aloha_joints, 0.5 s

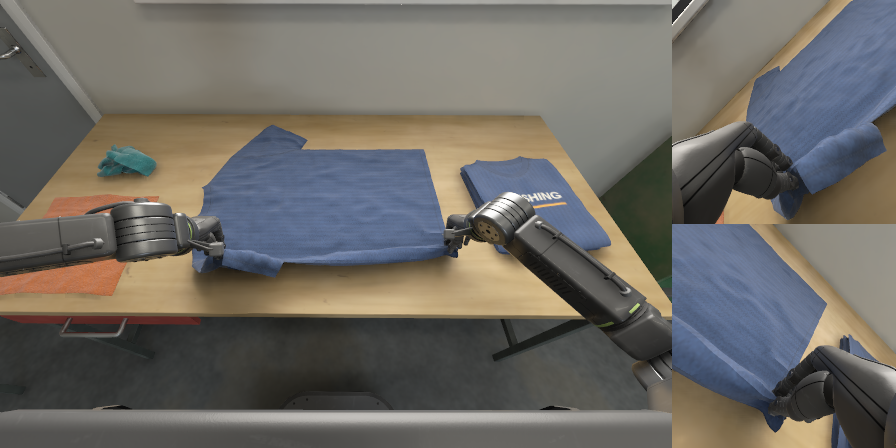R joints 19 51 -34 111 37 -74 39, 469 -268 859, -19 0 -98, 98 0 -19, 0, tips 12 31 106, 18 43 106, 4 44 106, -11 38 102, -23 40 92. L joints 90 71 -114 136 40 -64 79, 406 236 940, -11 0 -99, -99 0 11, 0, tips 12 -33 105, 19 -44 106, 2 -42 105, -10 -38 103, -23 -40 91. Torso joints 769. Base. Head 0 54. Camera 126 0 1429, 58 0 -81, 0 -100 0
[1.575, 1.246, -1.996, 2.372, 0.705, -1.116, 1.375, 0.00, 0.012, -0.033, 0.105, 0.019, -0.044, 0.106, 0.002, -0.042, 0.105, -0.010, -0.038, 0.103, -0.023, -0.040, 0.091, 0.333, 0.898, -0.591, 1.944, 0.640, -1.297, 0.687, 0.00, 0.012, 0.031, 0.106, 0.018, 0.043, 0.106, 0.004, 0.044, 0.106, -0.011, 0.038, 0.102, -0.023, 0.040, 0.092, 0.769, 0.000, 0.000, 0.000, 0.001, 0.950]

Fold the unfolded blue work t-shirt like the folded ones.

[1.658, 1.095, -1.935, 2.104, 0.990, -1.079, 1.191, 0.00, 0.018, -0.070, 0.082, 0.015, -0.021, 0.094, 0.004, -0.032, 0.099, -0.010, -0.039, 0.102, -0.023, -0.040, 0.091, 0.512, 0.869, -0.702, 1.811, 0.759, -1.361, 0.646, 0.00, 0.018, 0.073, 0.081, 0.015, 0.019, 0.093, 0.004, 0.032, 0.100, -0.010, 0.039, 0.102, -0.023, 0.039, 0.092, 0.769, 0.000, 0.000, 0.000, 0.001, 0.950]
